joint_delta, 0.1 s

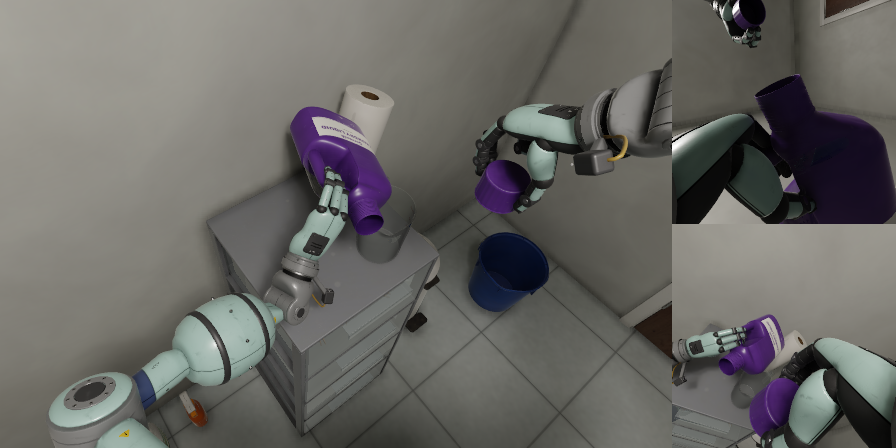R joints 110 16 -75 98 83 -84 51, 494 73 438, 0 0 -100, 83 55 0, 51, tips 16 11 125, 24 77 125, 6 76 126, -10 44 55. L joints 37 61 -66 102 -95 -58 116, 617 299 238, 100 9 3, -1 48 -88, 31, tips 29 -16 124, 19 -57 122, 4 -68 125, -12 -82 122. Torso joints 501. Camera 102 260 838, 59 2 -81, 13 -99 6

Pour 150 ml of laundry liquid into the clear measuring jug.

R501502501503500499502485t500513499i500494500m500494499r500500500 L500494501492486485506485t493446477i501511496m501517494r500508498
